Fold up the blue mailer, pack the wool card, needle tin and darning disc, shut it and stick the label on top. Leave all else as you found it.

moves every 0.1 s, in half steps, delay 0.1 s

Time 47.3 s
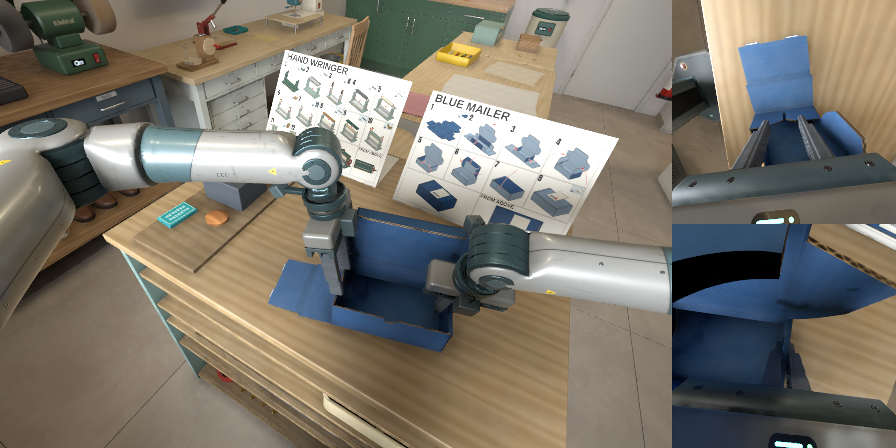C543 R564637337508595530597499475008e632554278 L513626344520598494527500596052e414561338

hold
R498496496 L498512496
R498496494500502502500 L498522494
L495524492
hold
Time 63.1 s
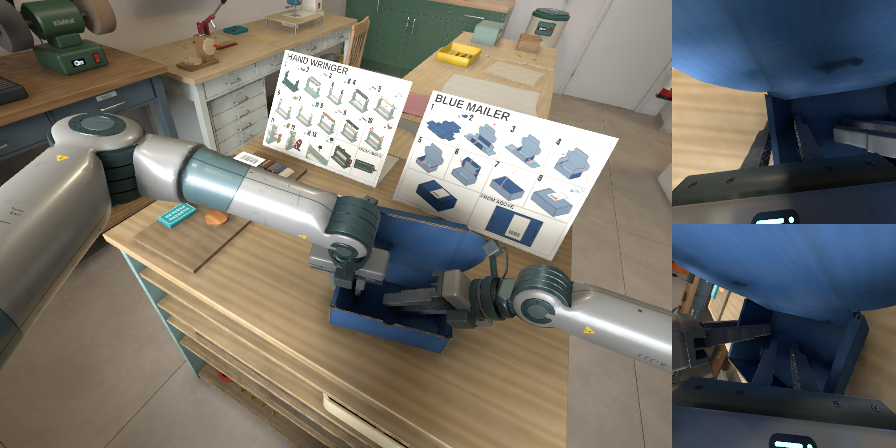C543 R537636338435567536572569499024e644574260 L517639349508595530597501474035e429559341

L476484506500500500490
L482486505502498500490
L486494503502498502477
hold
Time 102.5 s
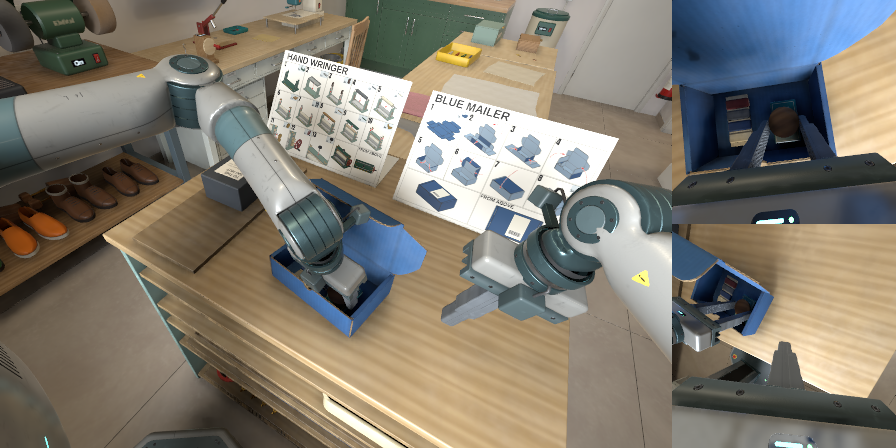C543 R551606313476595520591529470000e570550215 L512636342522594525576500435055e443555388

R496498500500500500540
R496498500500500500540 L498498500
R496498500500500500533
hold
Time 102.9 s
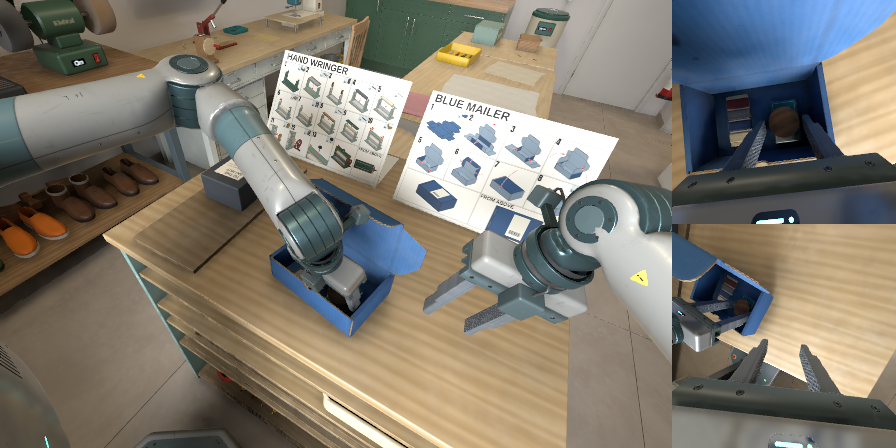C543 R551606313477595520591529470074e570550215 L512636342521594525576500435068e443555388

L496492498
L494462494
L487426493
L478400498498502500500
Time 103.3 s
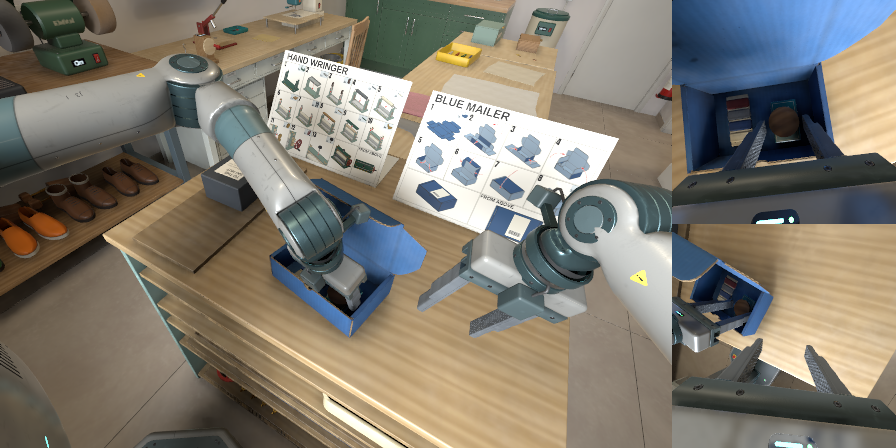C543 R551606313477595520591529470078e570550215 L512634342521594525576500435068e443554388

R498496498 L465396509498504500500
L442418535494510500500
L421446562490514499500
L406470581486518499500
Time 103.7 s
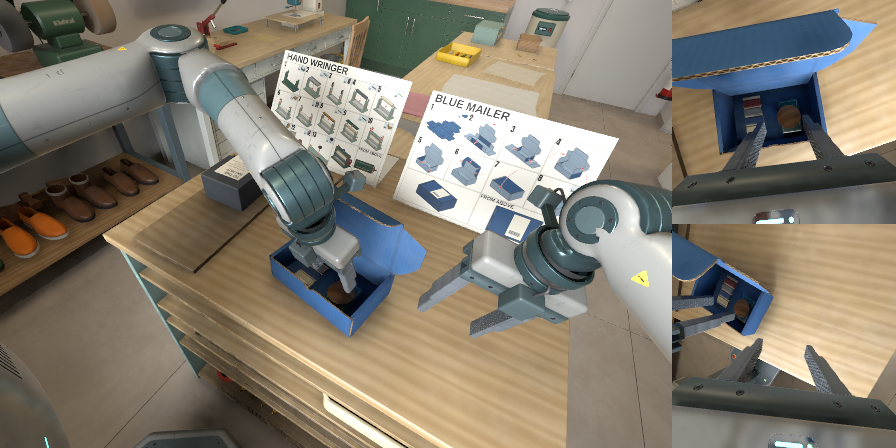C543 R551606313477595520591529470078e570550215 L507619343522595523574499433068e437544392

L397478590486520499500
R496498500 L397480592486522501500e335500573
R498498500 L397480592486522501500
R505500512500498500500 L401480594486522501500
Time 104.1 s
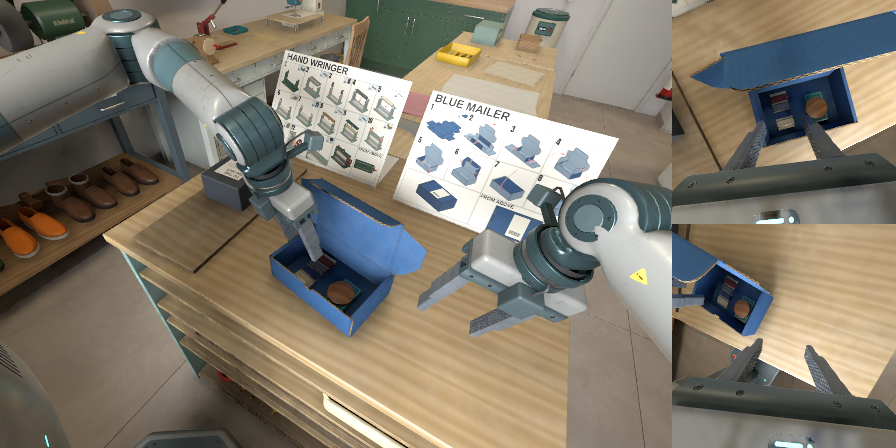C543 R551606314477595520591529470078e570550215 L491614358525596513566493425068e412543406

R512502527502496498500 L407480597486522501500
R517508543502494498500 L420478603482526499500
R522510554502494498500 L432478608478532500500
R527512560502492498500 L446476610476538500500
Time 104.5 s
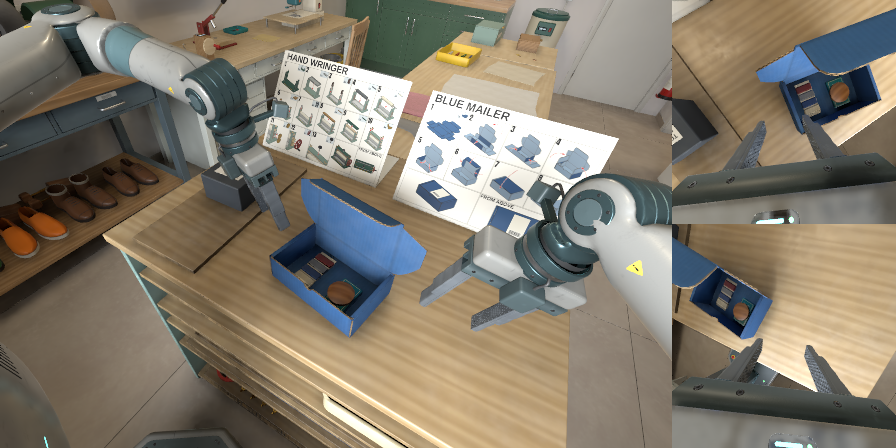C543 R553606317477595520592528472078e570550218 L476611374526597501555486418068e384545413

R529510562502492498500 L464478609476538500500
R529510560502494498500 L502490600482530499500e486516501
R529510558502494498500 L541502589490518499500e540512501
R524510550502494498500 L570512573e574510500
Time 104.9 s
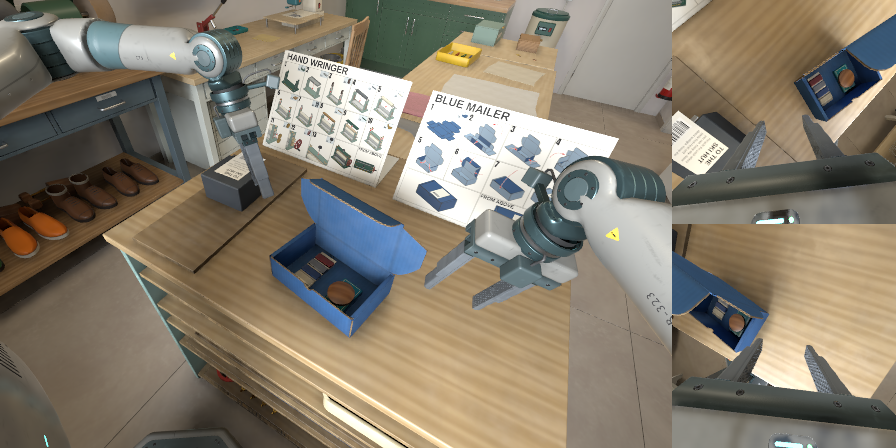C543 R558608327476595520593528476078e571552229 L470608392524595482538474411068e369549413

R519508539 L579516556e582510498
R512504523502498498500 L559512536e564506497
hold
hold
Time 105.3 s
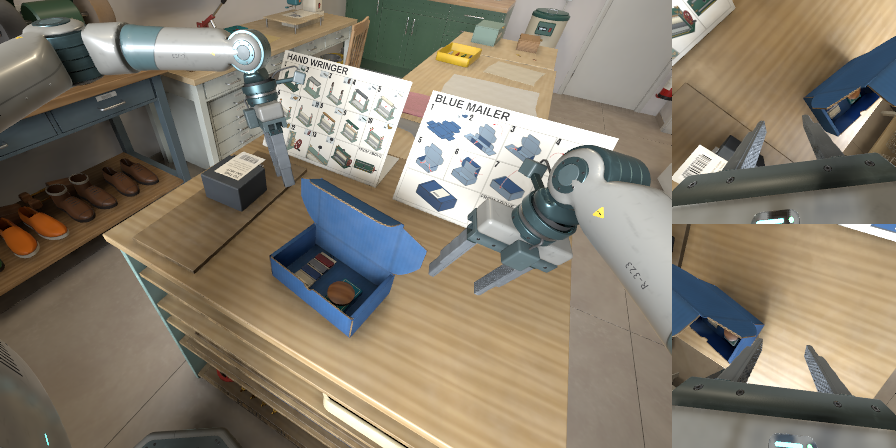C543 R561610335476595520594528479078e570552236 L481610403523595479534471411068e380550413

hold
hold
hold
hold
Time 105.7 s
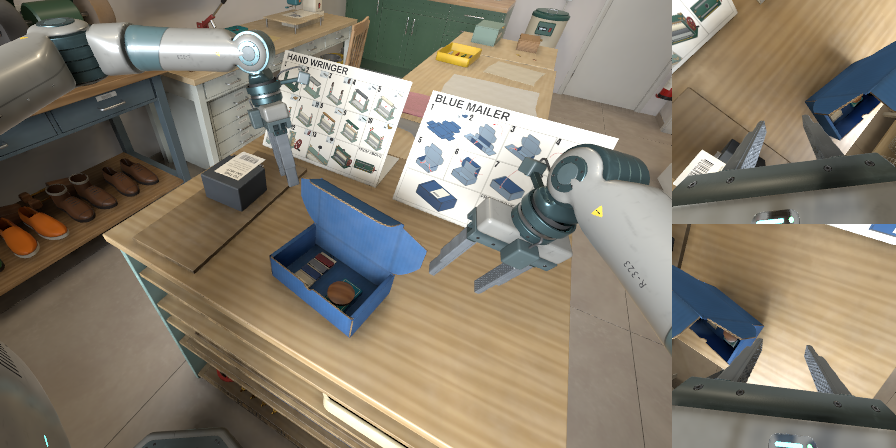C543 R561610335477595520594527479078e570552236 L482610404524595480535472410068e381550413

L500498498
R500498498 L500498496
R500498496
L500498498
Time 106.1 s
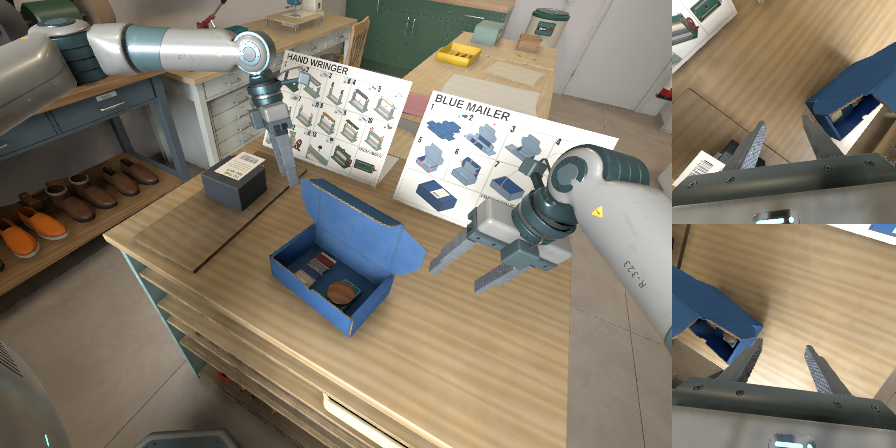C543 R562610335477595520594527479078e570552236 L483610404524595480535473410068e381550413

hold
hold
hold
R488498507 L505498490500500500510
R477496514 L515498481
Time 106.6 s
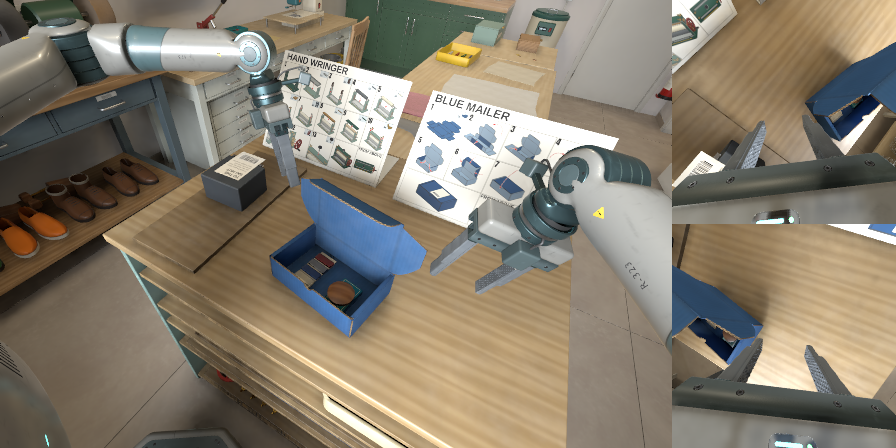C543 R562610335477595520594527479078e570552236 L483610404524595480535473410068e381550413

R473496518 L518498477
R477498514 L516498479
R478498504502500502500 L504498480498500500500
R475498492 L494498474496500498500
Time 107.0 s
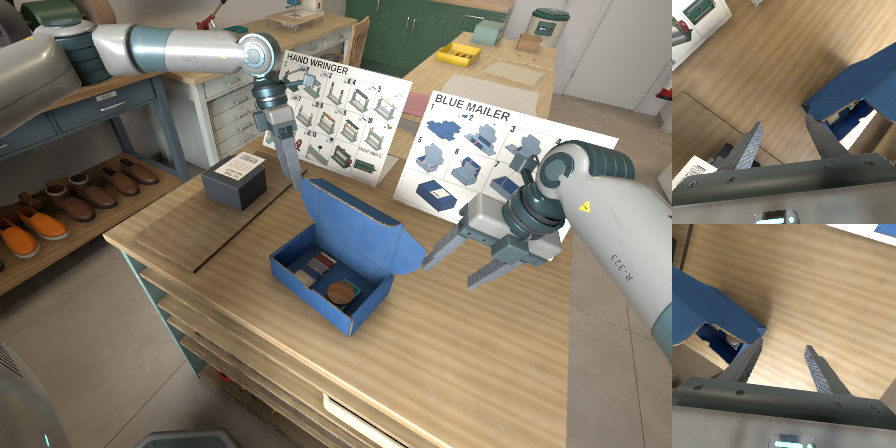C543 R559610337477595520594527479078e570552239 L485610401524595480535473410077e384550413

R469500484504500504500 L489500467496500496500
R463500483504500506500 L487500461496500494500
R457500485504500506500 L490500455496500494500
R451500488504500506500 L494500450494500494500
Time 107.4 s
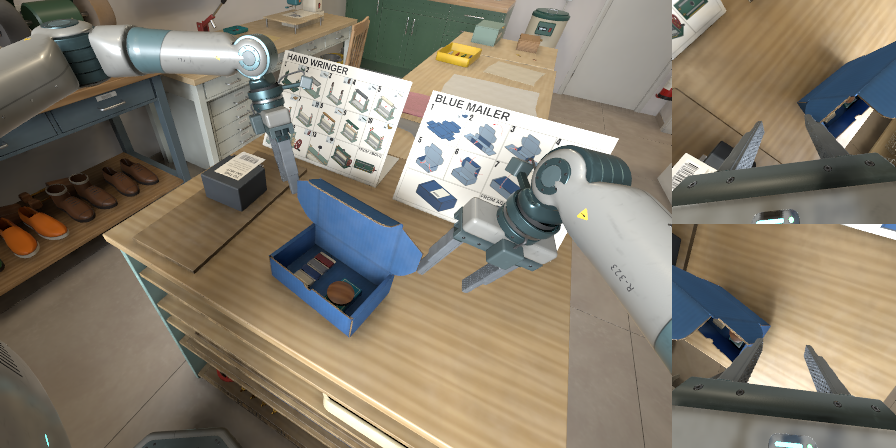C543 R555610335476595521594529479077e571553235 L484610397524595479534471411076e382551413

R449502492504500506500e501506486 L498502448494500494500
R448504496507500508500e501506492 L502504448493500492500
R446504502507500508500e500506498 L508504449495500492500
R449504510507500508500 L514504453493500492500
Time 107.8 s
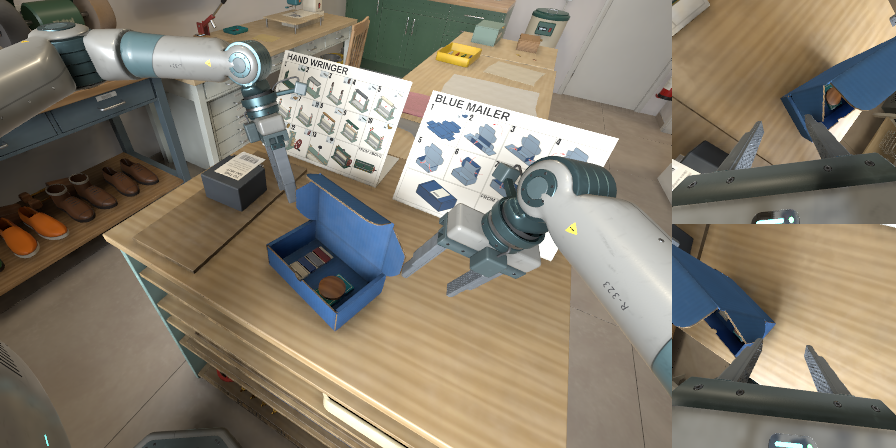C543 R548611334473593524593532480078e571554232 L483611389527593476533467411078e380552413

R453502520505500508500 L523502460493500492500
R460502525505500508500 L529502466494500494500
R473502520 L524500476496500496500
R489500509502502502500 L509500489
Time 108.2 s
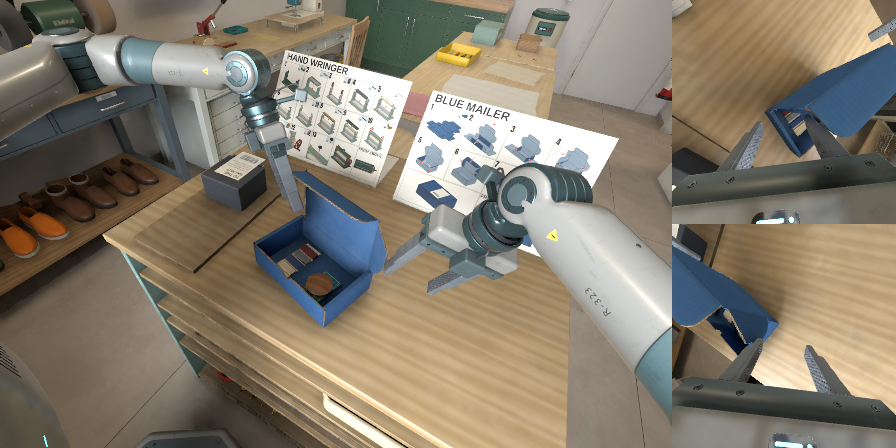C543 R540612336469591527591537482078e571555233 L487612382531591473532463413078e381554413

R522498476500508500500 L473496520500492500500e472496504
R550494450498516502500 L441494545496482500500e434498505
R561488439503538516500 L428488556484462495500e392508502
R556478448508560531500 L438480551469442488500e373520498
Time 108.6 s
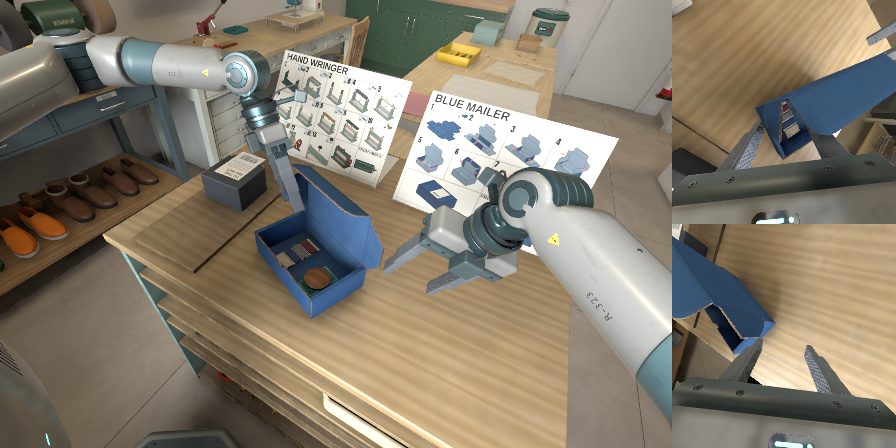C543 R542612334469591528590538478078e571555230 L485612384532591473535462414078e378554414

R536454477511576541500 L473456534461424483500e393512494
R517428509512582545500 L505430518459418483500
R504412530509582543500 L529412506459418485500
R499414534507576540500 L534412503461424487500
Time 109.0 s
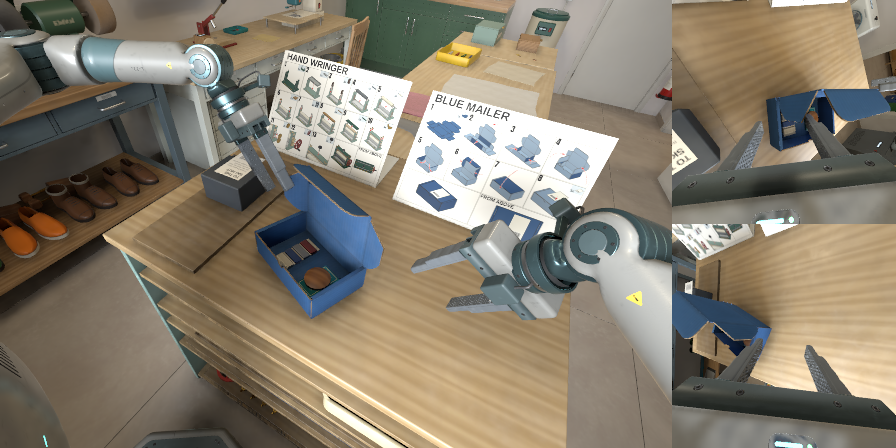C543 R550605329465582545566556450078e570557214 L479606391550582472559444442078e360556413

R498436524506552528500 L524438502473446490500
R497464512503528516500 L512464499
hold
hold
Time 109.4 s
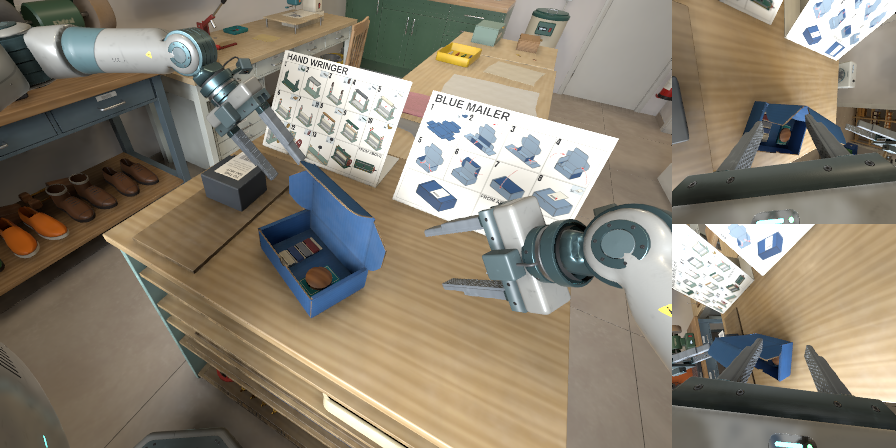C543 R550594334469574559535567434078e569555209 L483594391563574478570433475078e356553412

L498500498498500500500
L498500498
hold
hold
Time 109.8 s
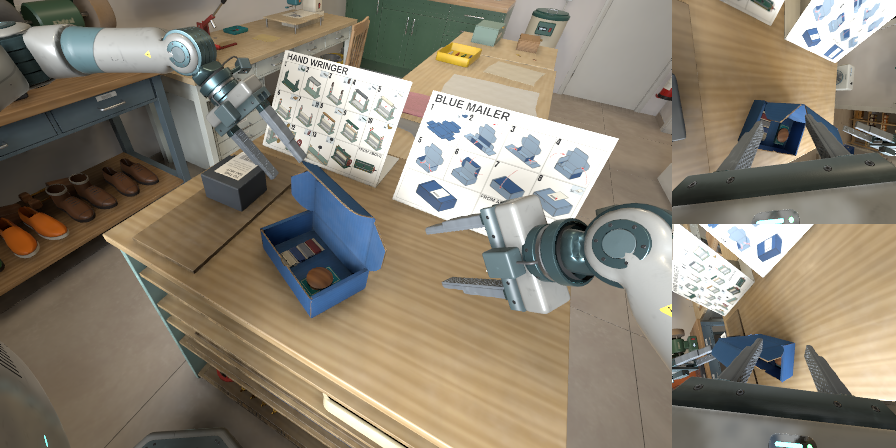C543 R550594334469574560534567434078e569555209 L483594391564574478570433477078e356553412

hold
R459500517498516498500e503484516 L513500517502516502500e504500502
R418500534496530498500 L529500532504530504500e559504507
R383498549496542496500 L542500547504542506500
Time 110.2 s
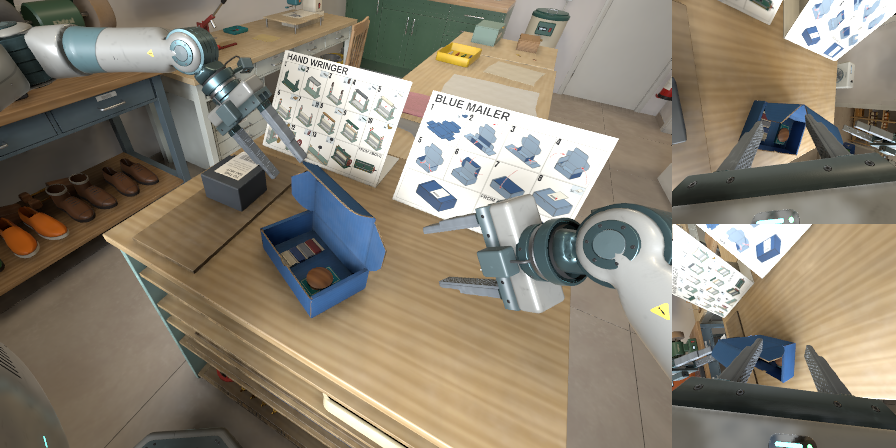C543 R547594335472575560531566432078e569554209 L484594393563574476569433474078e356553412

R378500556494542496500 L545500541505544508500
R393500564494530498500 L548500502505532508500
R414498575492516499500 L551498458507520508500
R435500571490504499500 L547500432509510509500
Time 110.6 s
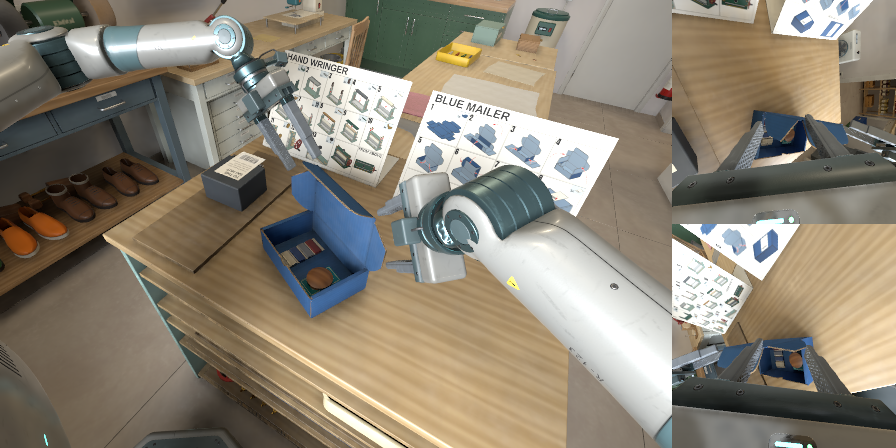C543 R528595345487578562517563424078e571549223 L492595397553577464564436457078e371554414

R448500560488496497500e491478613 L539500431511508511500
R459502541486490497500e489480589 L524502444509508511500
R462504523488486497500e489480565 L507504455509512509500
R454510500490476497500 L483510457507522508500e522490496
